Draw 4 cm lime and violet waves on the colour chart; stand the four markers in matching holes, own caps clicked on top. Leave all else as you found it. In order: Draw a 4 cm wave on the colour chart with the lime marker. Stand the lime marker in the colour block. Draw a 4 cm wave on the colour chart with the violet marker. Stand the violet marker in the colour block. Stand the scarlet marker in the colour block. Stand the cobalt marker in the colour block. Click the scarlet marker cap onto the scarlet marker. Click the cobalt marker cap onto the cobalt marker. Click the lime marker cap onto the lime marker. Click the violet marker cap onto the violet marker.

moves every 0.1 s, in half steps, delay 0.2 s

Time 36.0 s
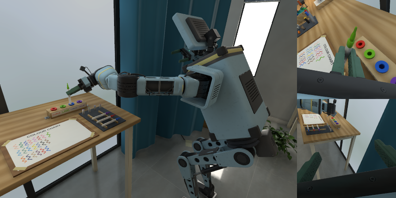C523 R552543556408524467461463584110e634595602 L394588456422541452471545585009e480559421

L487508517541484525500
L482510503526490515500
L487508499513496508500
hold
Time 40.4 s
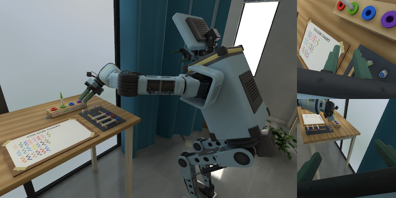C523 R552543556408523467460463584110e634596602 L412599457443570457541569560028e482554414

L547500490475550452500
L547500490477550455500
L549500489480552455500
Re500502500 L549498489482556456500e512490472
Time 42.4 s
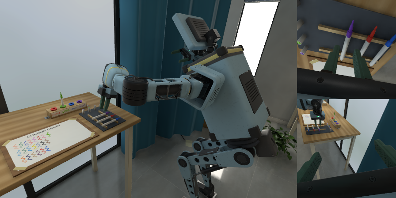C523 R552543556408523467461463584110e634596602 L441608449480595477576500435028e490555394

L491534492
L492528493
L496520495
L498512497500502500500
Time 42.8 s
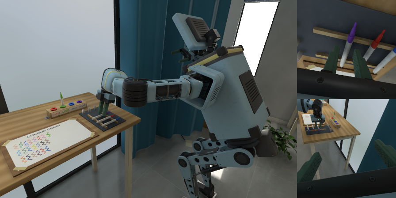C523 R552543556408524467461463584110e634596602 L440615447480595477576500435028e490556394

hold
hold
L501500502500500500472
hold
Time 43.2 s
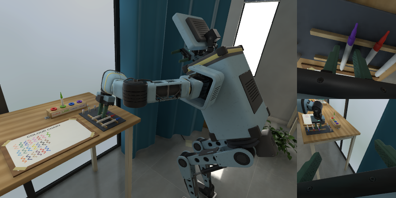C523 R552543556408523467461463584110e634596602 L439617447480595477576500434028e490557394

L500500500
hold
hold
hold
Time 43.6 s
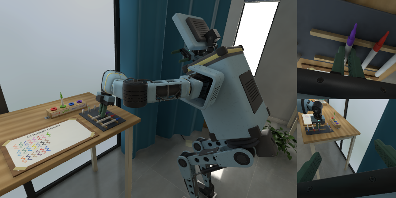C523 R552543556408523467461463584110e634596602 L439617447480595477576500434009e490557394

L500480500
L498458497
L480448483495508506500
L458452464488520511500e506488488
L434468444483530517500
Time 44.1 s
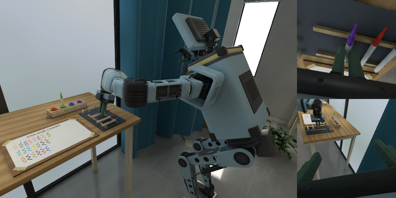C523 R552543556408523467461463584110e634596602 L438611446479595477575500434009e491556393

L416484430481538524500
L410492425480542530500
L408490426481542531500
L408488426485542533500
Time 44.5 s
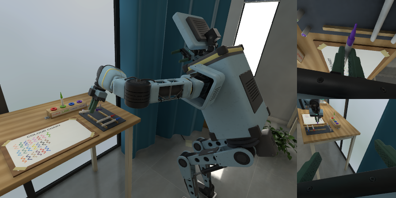C523 R552543556408524467461463584110e634596602 L423605433459587472557500418009e494556387

L408488429488542534500
L409488430489542535500
L410488432492544536500e531514468
L419494438496542535500e525514477
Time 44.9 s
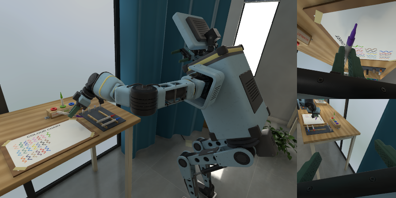C523 R552543556408523467461463584110e634596602 L403602417433571480528500404009e501559379

L432504448498536531500e516510488
L454514467501528524500e508504497
L477522485502518516500e502504499
L491516494
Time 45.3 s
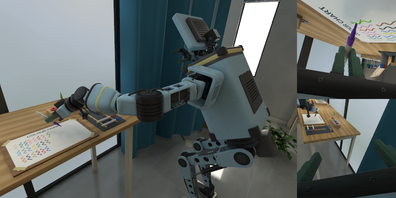C523 R552543556408524467460463584110e634596602 L387602405415553500499500400009e504561376

hold
L501502502500502500500
hold
hold
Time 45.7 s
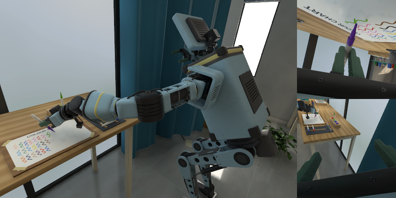C523 R552543556408524467461463584110e633596602 L385605403413549505494500400009e504561376

L500500500
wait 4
Le496494501
hold
hold
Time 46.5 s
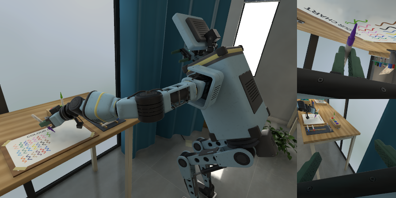C523 R552543556408524467460463584110e634595602 L385605404413549506493500400009e504561376

L499500498
Le499500498
Le499498498
Le499498498
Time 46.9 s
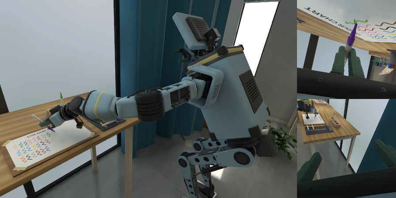C523 R552543556408523467461463584110e634596602 L385605403413549506493500400009e504560376

Le499498498
Le499500498
Le499500498
Le499498498
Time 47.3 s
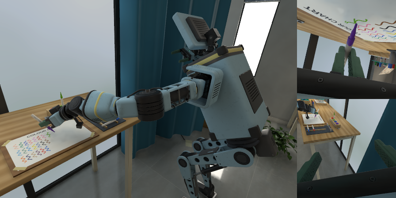C523 R552543556408523467461463584110e634596602 L385605403413549506493500400009e504560376

Le499498498
Re498500501 Le495478504
hold
hold
